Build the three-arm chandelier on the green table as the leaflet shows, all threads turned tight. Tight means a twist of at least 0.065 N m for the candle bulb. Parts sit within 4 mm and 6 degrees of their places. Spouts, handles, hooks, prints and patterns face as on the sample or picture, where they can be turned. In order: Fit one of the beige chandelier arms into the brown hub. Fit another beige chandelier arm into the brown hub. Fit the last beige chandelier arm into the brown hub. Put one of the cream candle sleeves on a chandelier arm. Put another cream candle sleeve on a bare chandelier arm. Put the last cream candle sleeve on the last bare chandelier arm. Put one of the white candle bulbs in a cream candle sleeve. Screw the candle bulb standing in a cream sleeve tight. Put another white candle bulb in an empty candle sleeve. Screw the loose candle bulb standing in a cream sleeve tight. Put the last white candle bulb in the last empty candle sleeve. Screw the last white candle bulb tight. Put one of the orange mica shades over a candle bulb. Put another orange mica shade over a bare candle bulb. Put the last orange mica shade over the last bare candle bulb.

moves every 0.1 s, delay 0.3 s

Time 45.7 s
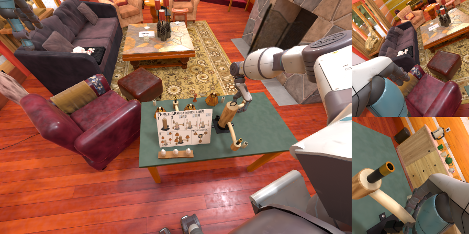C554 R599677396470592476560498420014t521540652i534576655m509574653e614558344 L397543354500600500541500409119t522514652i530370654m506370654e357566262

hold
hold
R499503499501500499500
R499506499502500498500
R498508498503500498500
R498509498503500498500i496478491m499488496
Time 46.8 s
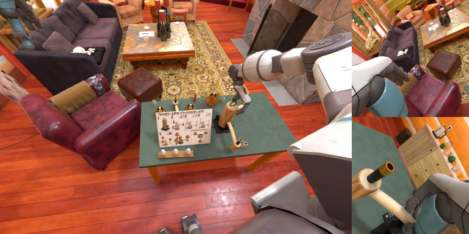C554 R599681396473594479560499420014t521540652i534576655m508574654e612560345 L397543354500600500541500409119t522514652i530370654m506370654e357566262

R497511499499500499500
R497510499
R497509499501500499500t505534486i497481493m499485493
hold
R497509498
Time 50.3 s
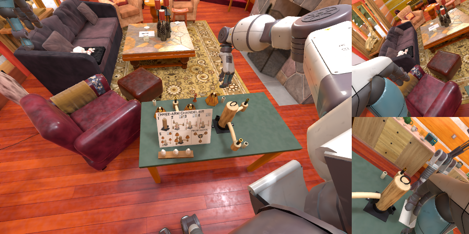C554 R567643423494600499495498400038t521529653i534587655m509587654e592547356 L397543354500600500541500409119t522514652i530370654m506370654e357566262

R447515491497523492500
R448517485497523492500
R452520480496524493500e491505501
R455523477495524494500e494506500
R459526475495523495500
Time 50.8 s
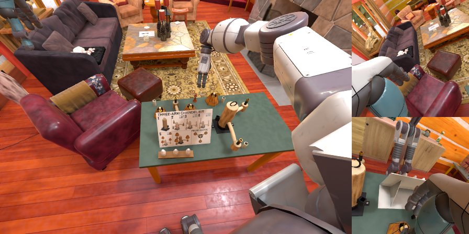C554 R538648423509599494452499412038t521529653i534587655m509587654e578552359 L397543354500600500541500409119t522514652i530370654m506370654e357566262

R462531473494523495500
R466534473493524495500
R470538474493524496500
R476542478493523497500
R483544483494521498500
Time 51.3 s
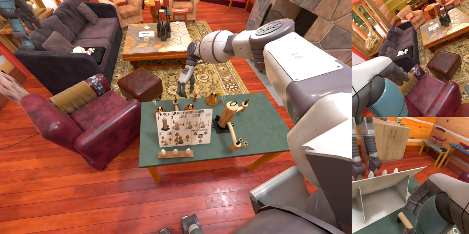C554 R515661410516596479419500441038t521529653i534587655m509587654e575558359 L397543354500600500541500409119t522514652i530370654m506370654e357566262

R491541489495518499500
R496535494496515499500
R499527497497510500500
R501521498498506500500
R502512499
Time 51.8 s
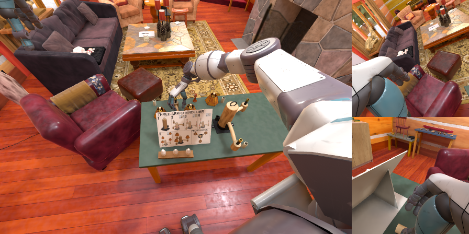C554 R505682401511592461403501476038t521529653i534587655m509587654e573572357 L397543354500600500541500409119t522514652i530370654m506370654e357566262

hold
hold
hold
hold
R500500500
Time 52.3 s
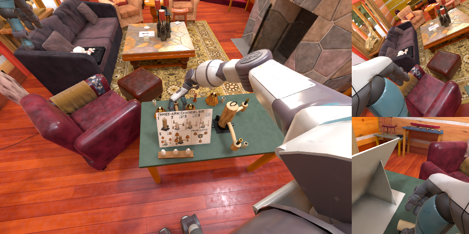C554 R504689400508590458401501483038t521529653i534587655m509587654e571576355 L397543354500600500541501409119t522514652i530370654m506370654e357566262

R500504500t500503500i500497500m500497500
R500513500t500506500i500493500m500493500
R500518500t500509500i500490500m500491500
R500518500t500510500i500489500m500490500
R500512501t500510500i500495500m500495500
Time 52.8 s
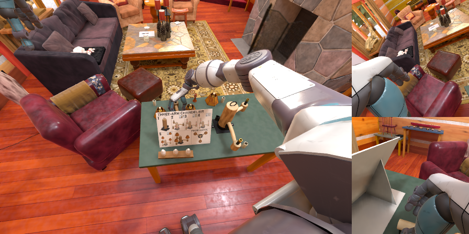C554 R504691400508591459401501483034t521530653i534585655m509586654e571577355 L397543354500600500541501409119t522514652i530370654m506370654e357566262

R500506500501501500500t500499500i500495500m501500500
Rt501511496i499494498m500494497
R501504499500500500500t502525491i498488495m499487494
Rt504536485i497483493m498482492
R500503500
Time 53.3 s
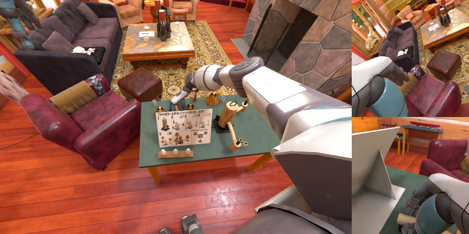C554 R504696401507591459401501484018t522538653i534574655m510578655e567582354 L397543354500600500541501409119t522514652i530370654m506370654e357566262

Ri496482493m499482492
Rt503534486
hold
hold
R500496500e503491503
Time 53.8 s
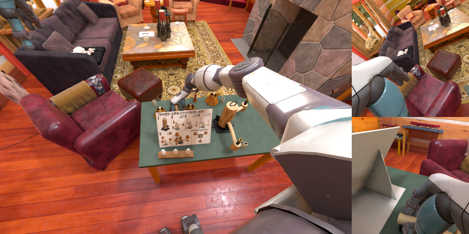C554 R504696401507591458401500483014t522540652i533574654m510576654e567583354 L397543354500600500541500409119t522514652i530370654m506370654e357566262

R500488500501499500500
R500479501501495500500
R503472500500491500500
R509465499500487500500
R515462499500485500500
R524463499500483500500
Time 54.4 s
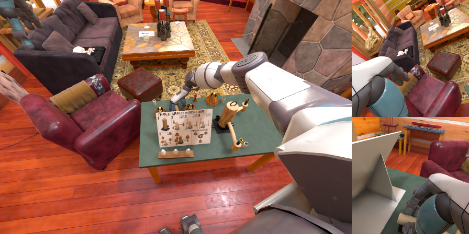C554 R505690400509591459402500479014t522540652i533574654m510576654e569576356 L397543354500600500541500409119t522514652i530370654m506370654e357566262

R533467498500482500500
R540472498500481500500
R543478497500481500500
R546485496499481500500
R547490496499481500500
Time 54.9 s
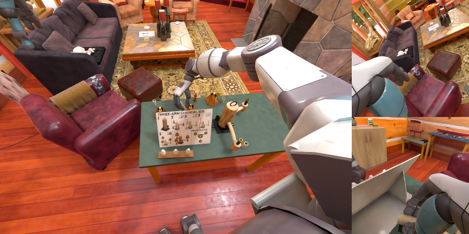C554 R515674399519591464411500454014t522540652i533574654m510576654e574565358 L397543354500600500541500409119t522514652i530370654m506370654e357566262

R548495495500481500500e514489498
R548499495500481500500e514489498
R547504494500481500500i498483494
R546510492500482499500
R538512492500484499500e516506494
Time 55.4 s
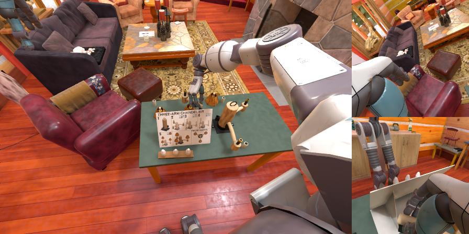C554 R543666398531591473435500424014t522540652i533574654m510576654e585557357 L397543354500600500541500409119t522514652i530370654m506370654e357566262

R530514492500487500500e514510493
R522514492500492500500
R516508494
R508504496t504533487i497485494
R503502498
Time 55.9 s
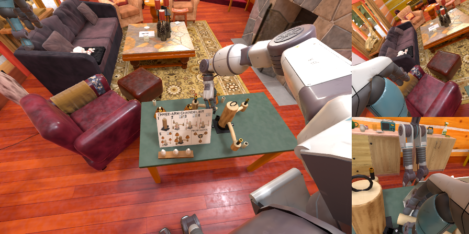C554 R563673394537591483459500409014t522540652i534573654m510577655e592559354 L397543354500600500541500409119t522514652i530370654m506370654e357566262

hold
hold
R502500499500501502500
R504500499500501503500
R505501499500502504500
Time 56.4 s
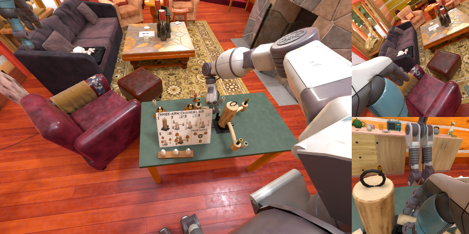C554 R566674393538591483460500409014t522540652i534573654m510577655e594559354 L397543354500600500541500409119t522514652i530370654m506370654e357566262

R504502499501502504500
R503504499
R500504499
R499505500
R499504501
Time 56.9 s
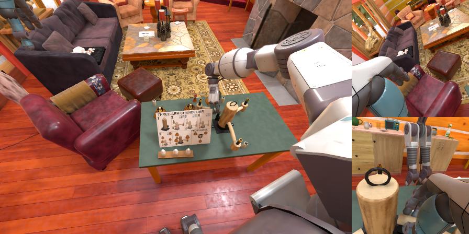C554 R568675392533593483457498410014t522540652i534573654m510576655e597560352 L397543354500600500541500409119t522514652i530370654m506370654e357566262

R500503500
hold
hold
R500500500
hold
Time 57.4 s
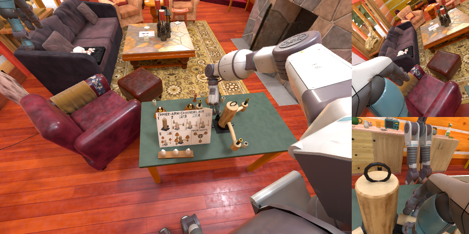C554 R568677392533593483457498410014t522540652i534573654m510576655e596561352 L397543354500600500541500409119t522514652i530370654m506370654e357566262

R500503500500500502500
R501506499501500503500
R503508499501500503500
R503508500500500503500
R501508499501500502500
R500508498502500501500
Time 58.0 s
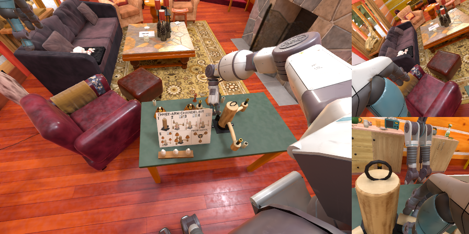C554 R568678392531593483457498410014t522540652i534573654m510576655e597562352 L397543354500600500541500409119t522514652i530370654m506370654e357566262

R502508499501500502500
R503508500500500503500
R502509499
R501509498501500500500
R501509499
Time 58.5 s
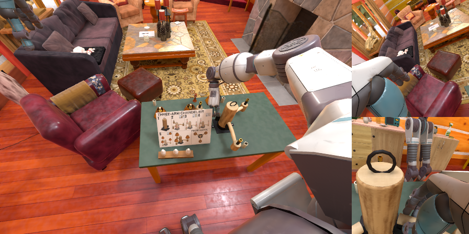C554 R569683392528595484457498410014t522540652i534573654m510576655e597564351 L397543354500600500541500409119t522514652i530370654m506370654e357566262

R502509499500500501500t504533487i497486495m497481490
R503509499i496484494m498483492
hold
Rt504535486i497483494
hold
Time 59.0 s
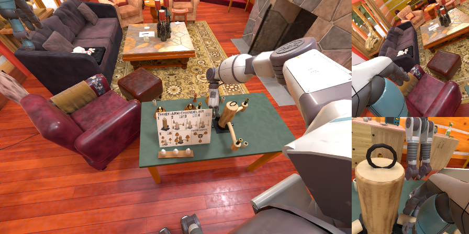C554 R569684393528595485457498410014t522540652i534573654m509576655e596565352 L397544355500600500541500409119t522514652i530370654m506370654e357566263

Rt503527490i498487495m498487494
R503504499t501509497i498496498m499495498
R503499499t500499500i499500500m501500500
R503498499i500501500m501501500
Ri500501500
Rt501500500i500501500m500501500
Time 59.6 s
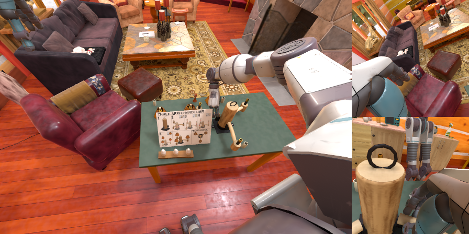C554 R569684392528595485458498410017t521538652i533574654m510577655e597565351 L397544354500600500541500409119t522514652i530370654m506370654e357566262

Rt501498500i500503500m500503500
Rt501496499i500505500m500505499
Ri500504500m500503499
Rt500499500i500503500m499501500
R499499500t500498501i500504500m499502500
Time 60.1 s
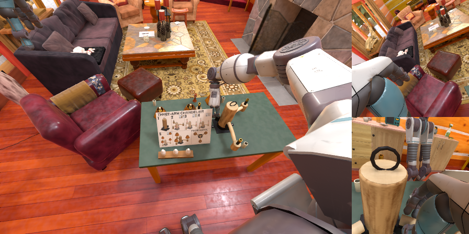C554 R569683392527595485457498410023t522535652i534578654m510581655e598564351 L397543354500600501541501409119t522514652i530370654m506370654e357566262

R498491501t500497501i500505500m499503500
R496482503500499500500i500504501
R492474508500495500500t500497500i500503500m500503500
R487472514500489501500i500502500
R481478524501479501500e472488514
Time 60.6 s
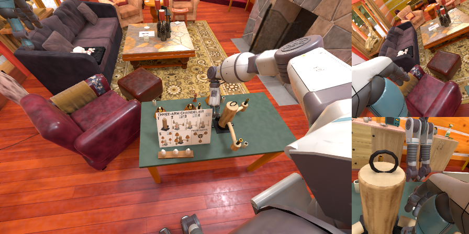C554 R568679392527595485458498409032t521532653i534584654m509585654e599562351 L397543354500600500541501409119t522514652i530370654m506370654e357566262

R476486533501472502500
R472492538500468502500
R471495539500467502500
R470497538500467503500
R469497537501467503500
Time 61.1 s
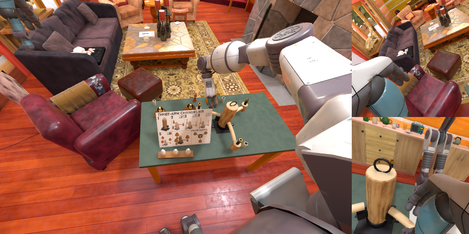C554 R559669405527596496490498400036t521530653i534586654m509587654e589557356 L397543354500600500541500409119t522514652i530370654m506370654e357566262

R467499535500466502500
R466500534500466502500
R463501531500467502500
R461502529499467502500
R458503526499467502500
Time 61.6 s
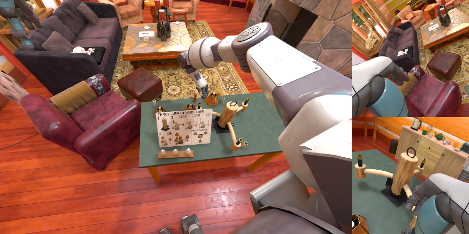C554 R541667427519598510555498416036t521530653i534586654m509587654e559560361 L397543354500600500541501409119t522514652i530370654m506370654e357566262

R457504522499467502500
R455504518499466502500e478502499
R453505514498466501500e479501498
R452507510498467501500
R452508507498467501500e485500498
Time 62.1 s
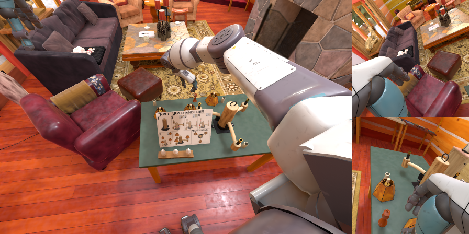C554 R518668441507599514593499463036t521530653i534586654m509587654e542561361 L397543354500600500541500409119t522514652i530370654m506370654e357566262

R451509502498467501500e491503498
R451511498498467501500
R451512495498466500500
R452513493498466500500
R453515491497467499500
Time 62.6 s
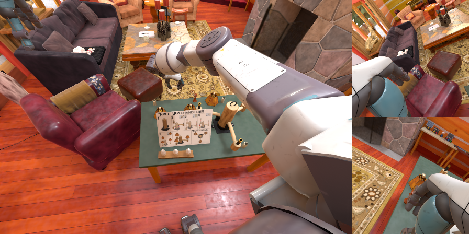C554 R492672443499599510597499523036t521530653i534586654m509587654e533562360 L397543354500600500541500409119t522514652i530370654m506370654e357566262

R454518489497467499500e494510497
R456521488498467499500e497514497
R461525488498469499500
R469526490499472499500
R478526493499477500500
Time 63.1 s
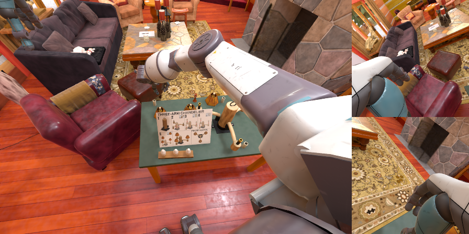C554 R468680438499600503566499575036t521530653i534586654m509587654e527565358 L397543354500600500541500409119t522514652i530370654m506370654e357566262

R489524495499484500500
R496518498500491500500
R499511499500496501500
hold
hold
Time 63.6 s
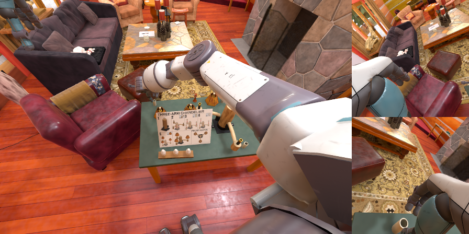C554 R458690435501600501537499593036t521530653i534586654m509587654e524570356 L397543354500600500541500409119t522514652i530370654m506370654e357566262

hold
hold
hold
R501501501
hold
hold
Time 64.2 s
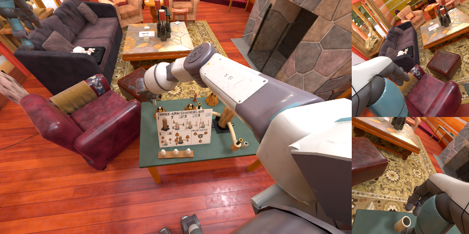C554 R457692435500600500535500594036t521530653i534586654m509587654e524571356 L397543354500600500541500409119t522514652i530370654m506370654e357566262

hold
R500507500t500501500m500499500e500510497
R500514499t500504500i500496500m500495500e499519493
R501518498500500499500t500508500i500493500m500492500e497520493
R500514500t500510500i500490500m500490500
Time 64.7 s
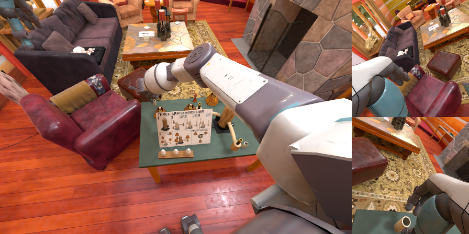C554 R457693436500600501535500594036t521530653i534586654m509586654e524573355 L397543354500600500541501409119t522514652i530370654m506370654e357566262

R500509500t500502500i499500500m500499500
R500502501t500497500i500501500m499500500
Rt500497500i500498500m500498500
Rt500501500i500499500m500499500
R500501499t500506499i500498499m500498499
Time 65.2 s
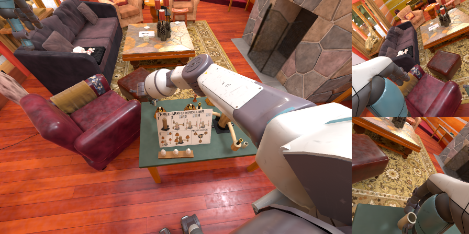C554 R457699435500600501535499594023t521536653i533580654m509579654e523579352 L397543354500600500541501409119t522514652i530370654m506370654e357566262

Rt500502500i500498500m500498500
Rt500503501i500497501m500497501
Rt500498501
Rt500501500i500500499m500500499
Rt501506498i500499499m500498498
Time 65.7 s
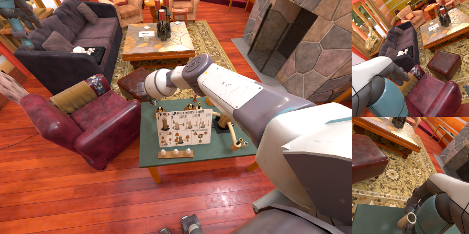C554 R457699435500600501535499594018t521538653i534577655m509576655e523579352 L397543354500600500541500409119t522514652i530370654m506370654e357566262

Rt501511497i500497499m500497498
Rt501510497i499496499m500496498
Rt500510497i499494498m500495498
hold
hold
R501491500t501509498
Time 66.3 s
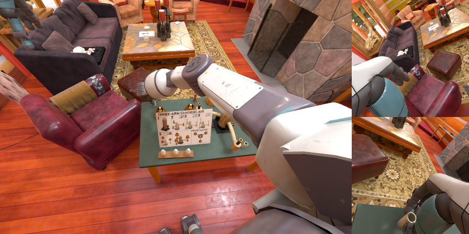C554 R457699435500600501535499594015t522540652i534577654m509575654e523579352 L397543354500600500541500409119t522514652i530370654m506370654e357566262

R504482499500501500500i499495499
R514473496500504500500
R524471491500506500500
R534469488500507500500
R539469486499507500500
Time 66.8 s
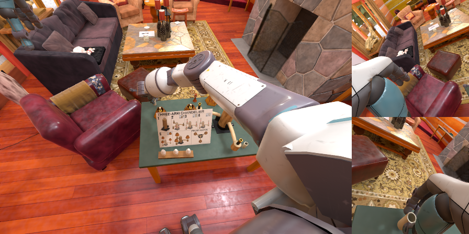C554 R459694435500600501536499593015t521540653i534576654m509575654e528573356 L397543354500600500541501409119t522514652i530370654m506370654e357566262

R542471485499508500500
R543472484499508500500
R544473484499508500500
R545473484499508499500
R546474484499508499500
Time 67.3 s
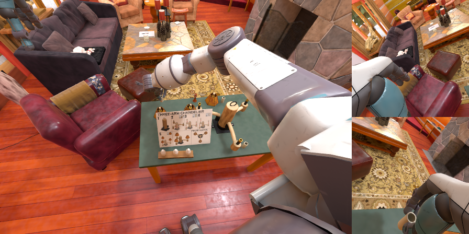C554 R478679427500600502548499588015t521540653i534576654m509575654e551558362 L397543354500600500541500409119t522514652i530370654m506370654e357566262

R546475483499508500500e542477496
R546477483499509500500
R547477483499509499500
R548480482498508499500
R547479484499508499500
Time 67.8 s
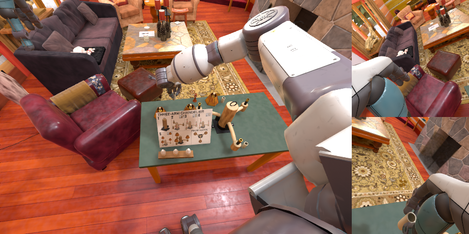C554 R502665418499600502561499580015t521540653i534576654m509575654e575545361 L397543354500600500541500409119t522514652i530370654m506370654e357566262

R548481484499508499500
R547484483499508499500e547500482
R542489485499507500500e544505481
R535496488499506500500
R522503493
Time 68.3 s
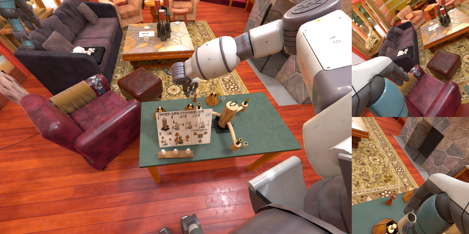C554 R527654408500600501572499570015t521540653i534576654m509575654e600540353 L397544354500600500541500409119t522514652i530370654m506370654e357566262

R511511495499502499500
R503510498
hold
R500500501
hold
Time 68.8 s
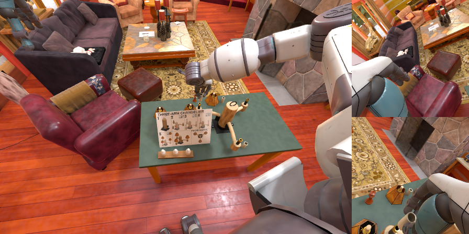C554 R539654403500600500577500564015t521540653i534576654m509575654e609542349 L397543354500600500541500409119t522514652i530370654m506370654e357566262

hold
hold
R500505500501500500500
R500510501502500500500
R501513501
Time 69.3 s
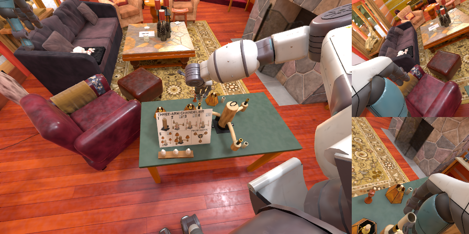C554 R539655403500600500577500564015t521540653i534576654m509575654e608542349 L397543354500600500541501409119t522514652i530370654m506370654e357566262

R501512500501500500500
R500510499
R500508500
R500506500
R500506500
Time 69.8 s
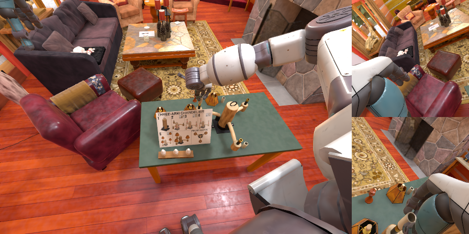C554 R540660403500600502577499564015t521540653i534576654m509575654e607545349 L397543354500600500541500409119t522514652i530370654m506370654e357566262

hold
hold
hold
hold
hold
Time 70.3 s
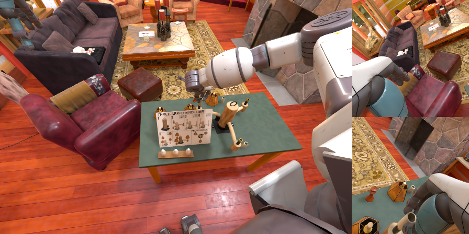C554 R540663403500600502577498564015t521540653i534576654m509575654e606546350 L397543354500600500541500409119t522514652i530370654m506370654e357566262

R500508499t501510497m499496499
R500515499
R500520500
R500519501t501507498i499496498m500497499
R501518500t500502500i500498500m500499500e493506503
R500515499t500499500i500501500m500501500
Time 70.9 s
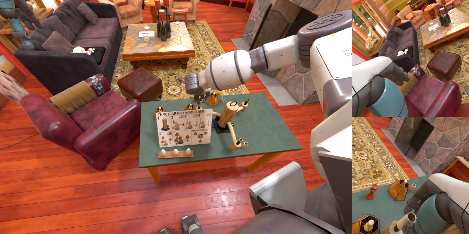C554 R540668403500600502577499564014t522541652i534576655m508575654e605549350 L397543354500600500541500409119t522514652i530370654m506370654e357566262

R500509499
Rt500499500i500501500m500501500
Ri500501500m500501500
Rt500497500i500503500m500504500
Rt500493500i500508500m500509500
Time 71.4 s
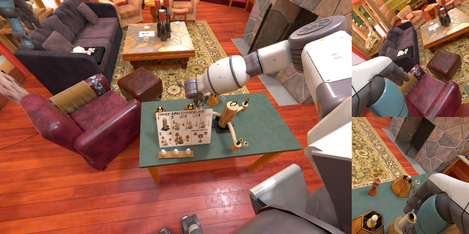C554 R540674403500600502577498564018t521538653i534578655m508576654e602551351 L397543354500600500541501409119t522514652i530370654m506370654e357566262

Rt500493500i500508500
Ri500504500
R500498500
R500491500
R500481500500501500500t500498500i500501500m500502500
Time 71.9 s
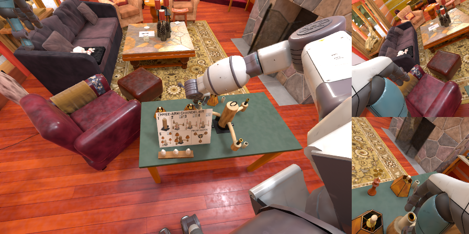C554 R540674403500600502577499564033t521531653i534586655m509585654e602551351 L397543354500600500541500409119t522514652i530370654m506370654e357566262

R500469498500507500500
R501461495500513500500
R505457487500519500500e508483497
R510457478499524500500e510484495
R514461470499526500500e514488493
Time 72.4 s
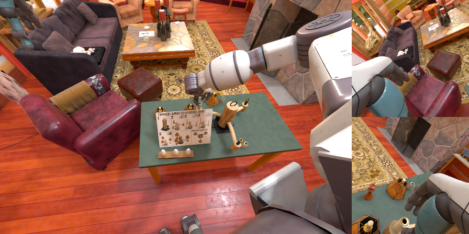C554 R540662402500600503583498556037t521529653i534586655m509587654e606547350 L397543354500600500541500409119t522514652i530370654m506370654e357566262

R519467463499526500500e518492490
R523475459498526499500e521496488
R526479459498527499500e524497485
R530487458498527500500e526499482
R533493458498527500500
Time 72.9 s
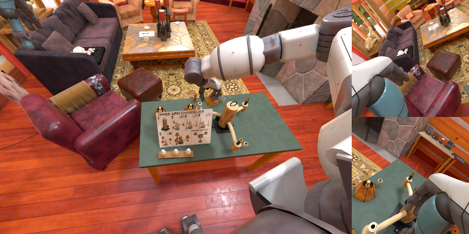C554 R549643385500600503599499514037t521529653i534586655m509587654e615541345 L397543354500600500541500409119t522514652i530370654m506370654e357566262

R537498460498527500500
R540503462499526499500
R542508466499526499500
R543513469499527500500
R544519474499527500500
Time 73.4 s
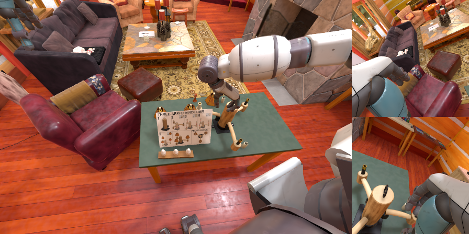C554 R567640364501600502594500465037t521529653i534586655m509587654e632542332 L397543354500600500541500409119t522514652i530370654m506370654e357566262

R544523477499526500500
R543528481499526500500
R541532484499526500500
R537536487500526501500
R533540489500526501500
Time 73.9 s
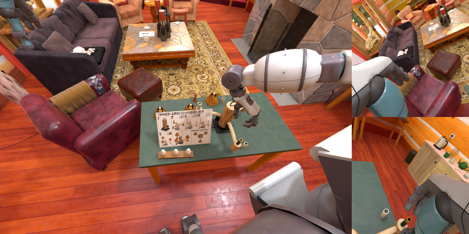C554 R589650350501600500566500425037t521529653i534586655m509587654e647545315 L397543354500600500541501409119t522514652i530370654m506370654e357566262

R528544491500526500500
R523547493500525500500e497504504
R516546495501523500500
R511542498501521500500
R507535497500518501500
